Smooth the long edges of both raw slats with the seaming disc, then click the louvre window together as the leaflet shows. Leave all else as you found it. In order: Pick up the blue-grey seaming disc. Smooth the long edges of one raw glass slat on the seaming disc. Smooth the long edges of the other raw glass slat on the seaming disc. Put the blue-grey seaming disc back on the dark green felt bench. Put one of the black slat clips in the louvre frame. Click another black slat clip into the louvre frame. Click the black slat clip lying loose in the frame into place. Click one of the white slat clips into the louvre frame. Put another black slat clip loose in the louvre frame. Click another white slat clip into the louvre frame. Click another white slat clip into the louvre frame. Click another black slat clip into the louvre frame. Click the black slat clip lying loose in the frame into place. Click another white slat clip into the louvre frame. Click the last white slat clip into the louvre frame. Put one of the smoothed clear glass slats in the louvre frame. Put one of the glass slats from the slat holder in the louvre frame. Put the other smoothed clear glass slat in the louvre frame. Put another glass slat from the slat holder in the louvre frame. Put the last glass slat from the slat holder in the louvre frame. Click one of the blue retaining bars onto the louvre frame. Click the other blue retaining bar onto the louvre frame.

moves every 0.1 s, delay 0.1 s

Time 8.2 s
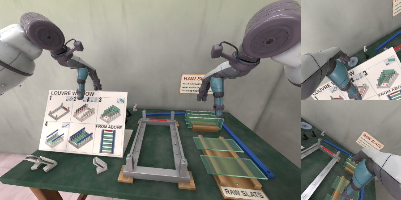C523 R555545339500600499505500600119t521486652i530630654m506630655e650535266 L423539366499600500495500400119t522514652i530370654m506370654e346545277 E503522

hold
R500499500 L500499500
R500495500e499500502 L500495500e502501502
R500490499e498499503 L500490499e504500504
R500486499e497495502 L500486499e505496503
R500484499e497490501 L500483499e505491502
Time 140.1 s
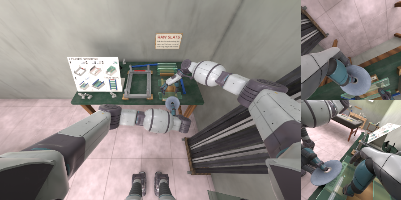C554 R539671390500598480401498487087t522505653i534611654m510613653e612584317 L537685362495507600491401507001t510460653i531439653m508438652e436623309 E500554

L436507505t508464487m499509496
L436507504t515466489m499510495e442488498
L454507504t519467490m499511494
L498506506t521467490
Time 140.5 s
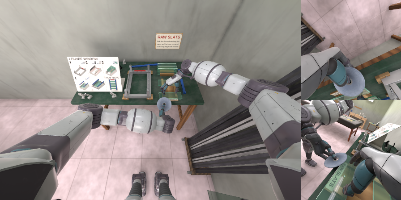C554 R539671390500598480401498487088t522504653i534611654m510613653e613584317 L515685361498508600491401508000t502457651i531439653m508437653e414619307 E500554

L539506506
L559506506t521466489i498513494
L562506507
L562507507t507462486m499508495
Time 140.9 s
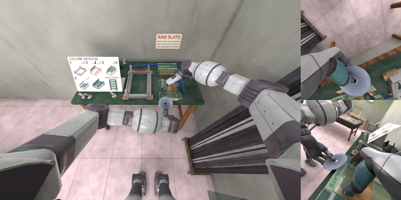C554 R539671390500598480401498487088t522504653i534611654m510612653e612585317 L534685362496507600491401507001t519461654i532439653m508440652e432623308 E500554

L557507506496500503500e559501502
L547507505496503506500t502462485i497512495m499506496
L539507506496506508500
L535507506495507509500e532500497
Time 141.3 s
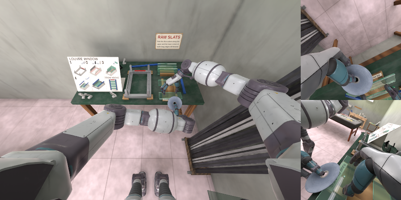C554 R539671390500598480401498487088t522504653i534611654m510612653e612585317 L553685363498506600496400506001t522462655i532438653m508441651e452623309 E500554

L521507505495506508500t497461485m500505497e517507492
L489507505495504506500e485507496
L458508505
L442508505
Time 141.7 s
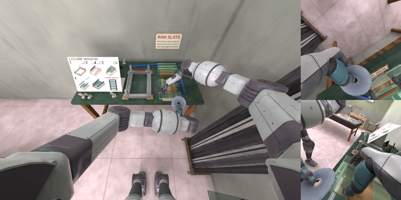C554 R539671390500598480401498487087t521505653i534611654m510613653e612584317 L551685363503507600503400507001t513461654i532439653m509439651e448625307 E500554

L439508504
L439508504t512464487
L456507505t516465488m498509495
L497507506
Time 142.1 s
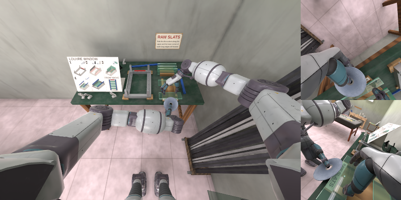C554 R539671390500598480401498487088t522504653i534611654m510613653e613584317 L530685362505508600502400507000t505459652i532438653m509438652e427624307 E500554

L536507506t518465489i497514494
L557506506t518464488m500510494e560504502
L561506507
L561506507t506462485m500507496
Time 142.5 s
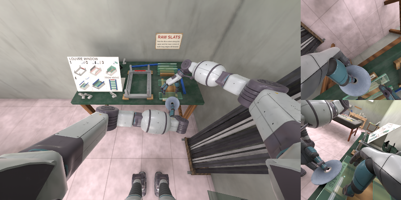C554 R539671390500598480401498487088t521504653i534611654m510612653e612585317 L547685363503506600502400506002t521462655i532438654m509441651e444625307 E500554

L543507506t500461485m499503498e543510487
L502507505e499512488
L462508504t496461485m499502499
L442508505t504460485i498512495m499506497
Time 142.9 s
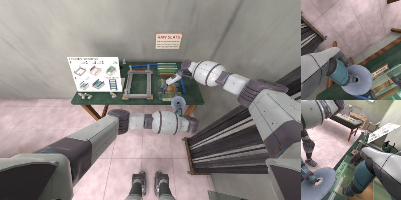C554 R539671390500598480401498487088t521504653i534611654m509613653e612585317 L553685363502507600503400507001t518461654i532439653m509440651e453628304 E500554

L438509504
L438509504
L455508505
L497507507
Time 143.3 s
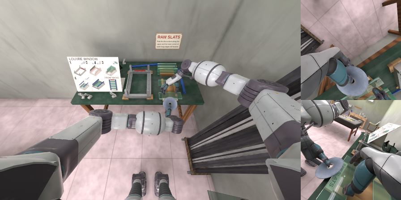C554 R539671390500598480401498487088t521504653i534611654m510613653e612585317 L531685362505507600503400507001t511460653i534438654m509438652e430628303 E500554

L536507507
L557506507
L561506508t506461486i496514494
L561507507t500461485m499505497
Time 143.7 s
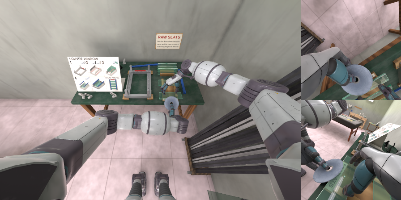C554 R539671390500598480401498487088t521503653i534611654m510612653e612585317 L547685363503506600503400506002t525462655i534438654m509442651e444629303 E500554

L543507505t496460484m499504497e543507489
L502508504t494460484i496513494e500510489
L462509504e460507495
L442509504t503460485i496511495m499506497
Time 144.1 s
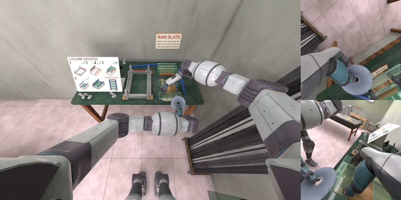C554 R539671390500598480401498487088t521504653i534611654m510613653e612585317 L553685363502507600503400506001t519461654i534440653m508441651e452632300 E500554

L438509504
L439508504
L456507505
L497507506
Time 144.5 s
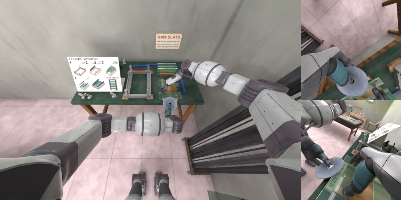C554 R539671390500598480401498487088t521504653i534611654m510613653e613585317 L530685362505507600503400507001t511460653i534439653m507439652e425631299 E500554

L537507507
L557506507t513463486i495513494m500509494
L561506507
L560507506t501461485m500506496
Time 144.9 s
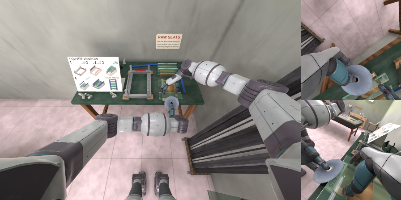C554 R539671390500598480401498487088t521503653i534611654m510612653e612585317 L547685363503506600503400506001t524462655i532439653m508441651e443633299 E500554

L543508505t496461485m500505497
L502508504
L463508504t494461484i498512495
L443508505e442497505
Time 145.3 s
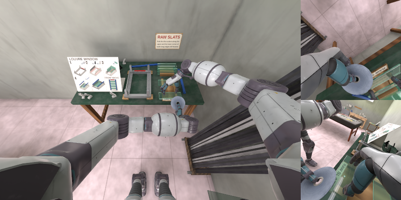C554 R539671390500598480401498487087t521505653i534611654m510613653e612584317 L551685363502507600503400507001t517461654i532439653m509440651e447633299 E500554

L438508505t508462486m498508496e440495504
L439508505t515463487m498510495
L447508504t519464487i496513494m498511493
L468507505
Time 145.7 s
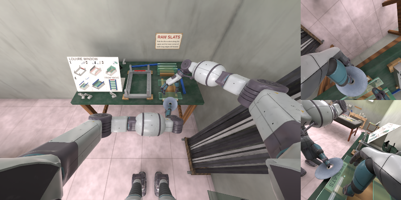C554 R539671390500598480401498487088t521504653i534611654m510613653e612584317 L531685362505507600503400507001t509459653i533438653m510438653e429631299 E500554

Lt519463487
hold
Lt520463487
L506507506
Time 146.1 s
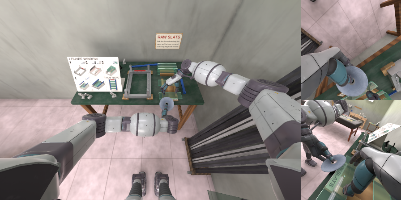C554 R539671390500598480401498487088t521504653i534611654m510613653e612584317 L526685362505507600503400507000t510459653i532439653m510438652e422630298 E500554

L526507506t521463487m497512493
L547507507
L558506508
L560507507t506461485m497508495
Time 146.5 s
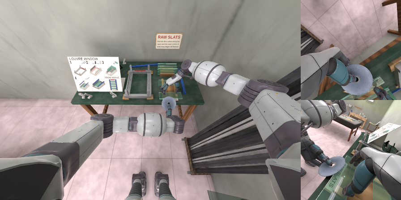C554 R539671390500598480401498487088t521503653i534611654m510612653e613585317 L542685363504506600503400506001t526461655i532439653m510441651e438632299 E500554

L559508506
L541507505t502462485i498513495m498507496
L500506505
L461507505t501462485
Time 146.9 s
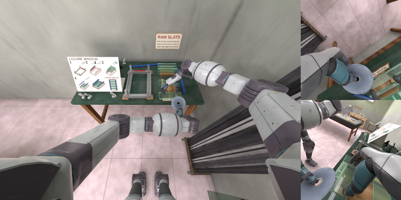C554 R539671390500598480401498487088t521504653i534611654m510613653e612584317 L556685363502507600503400507000t524461655i533439653m507441651e452633299 E500554

L441508505e441497505
L438508505t505461485i496512495m500507496
L438508506
L456508505
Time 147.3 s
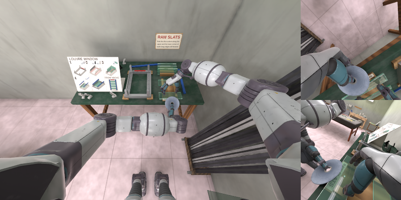C554 R539671390500598480401498487088t521504653i534611654m510613653e612585317 L534685362505507600503400507001t513460653i533438654m508439652e430631299 E500554

L496508506
L536508506
L556507507
L561507508t504461485m499507496
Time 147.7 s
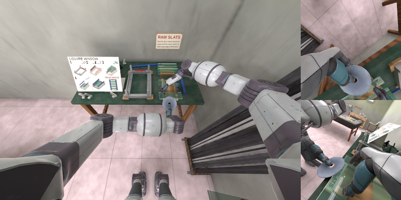C554 R539671390500598480401498487088t521503653i534611654m510611653e613585317 L542685363504506600503400506002t523462655i533438654m508441651e438632299 E500554

L561507507
L544507505t495461484m500504497
L502507504
L462508505t494461485i497512495
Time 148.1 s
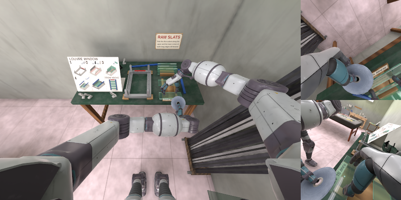C554 R539671390500598480401498487088t521503653i534611654m510612653e612585317 L557685363502506600503400506001t525462655i533438654m508441651e454633299 E500554

L442509505
L439508504t509462485i497512494m499508496e441495503
L439508504e442493502
L456507506t518463487m498510495
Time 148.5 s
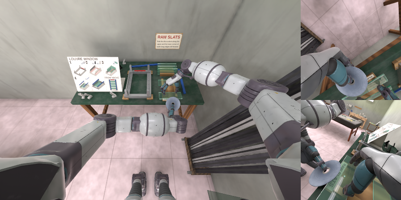C554 R539671390500598480401498487088t521504653i534611654m510613653e612585317 L534685362505507600503400507000t510459653i533440653m510438652e429631299 E500554

L497508506
L536507506
L556506506t516463487i496513495m498511494
L561506507
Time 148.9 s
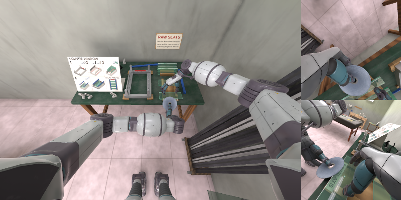C554 R539671390500598480401498487088t521503653i534611654m510612653e613585317 L542685362504507600503400507001t523461655i534438653m509441651e437632299 E500554

L561507507t502461485m498507496
L549507505498500502500
L524504503503500502500
L502502501508501502500t498461485i496511495m499505496
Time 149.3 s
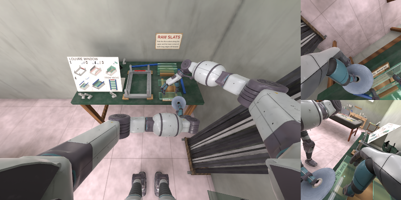C554 R539671390500598480401498487088t521503653i534611654m510612653e612585317 L559684363502502600504400502000t526460655i534439653m508442651e456633298 E500554

L492500500511501502500
L490497499513501502500t497464485i497512494m499507495
L491496499514500501500t497468487i497514494
L492498492512500501500t496476491i498511495m500506497
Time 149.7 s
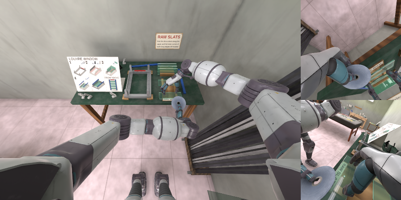C555 R539671390500598480401498487088t522504653i534611654m510612653e613584316 L556681361503483599506402483000t523457654i534437654m507439651e454633297 E500554

L496504476507500501500t495476491i497510496e498506493
L499509463e499509488
L501510459499500500500t496473490i497511496m500508497
L499507468495501501500t497471488i497513494m499510495
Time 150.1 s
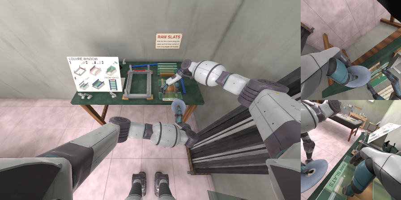C554 R539671390500598480401498487088t522504653i534611654m510612653e612584316 L554683348504478597506403477000t521456654i533437654m508438652e454637293 E500554

L497503483488502502500t496474490i497511495m499508496
L493500497483503502500t497471488i497512494m499510494
L492498504481504502500t497468487i497513494m500512493
L492498505481504502500i497513494
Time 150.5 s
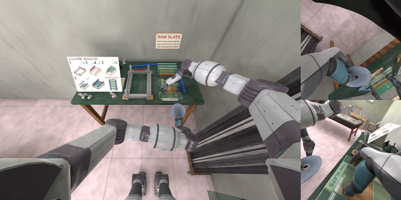C554 R539671390500598480401498487088t522504653i534611654m510612653e612584316 L552683343507494600508400494000t520456654i533438654m508437652e449637293 E500554

L493497505481504502500i496512495
L493497506481504502500i496511495m496511494
L492497507481505503500
L492498507480505503500
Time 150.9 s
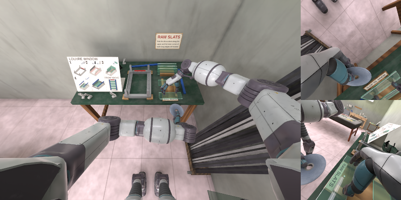C554 R539671390500598480401498487088t522504653i534611654m510612653e612584316 L549682344514524596511403522000t519456654i534439654m508437652e439634297 E500554

L492498507480504502500t498469487m499513493
L493497507480504502500
L493497507480504502500
L493498508480505503500t498469487m500514492
